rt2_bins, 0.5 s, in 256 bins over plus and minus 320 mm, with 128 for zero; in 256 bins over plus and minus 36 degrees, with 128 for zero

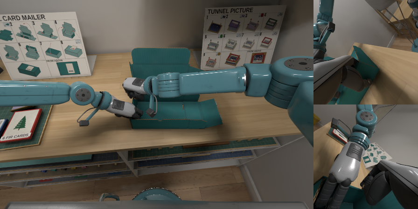R 506 105 94, 24 24 -94, 45 83 33, 0, tips 21 44 80, 17 47 124, 6 43 74. L 443 105 30, 23 -14 -96, 12 99 -11, 9, tips 16 -41 123, 21 -66 125, 5 -65 125. Base. Head 0 54. Camera 148 0 535, 58 0 -81, 0 -100 0

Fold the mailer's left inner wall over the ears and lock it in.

0 128 128 128 128 128 128 255 128 128 128 128 128 128 128 128 128 127 125 126 145 128 132 237 128 128 128 128 128 128 128 128 128 128 128 128 128 128
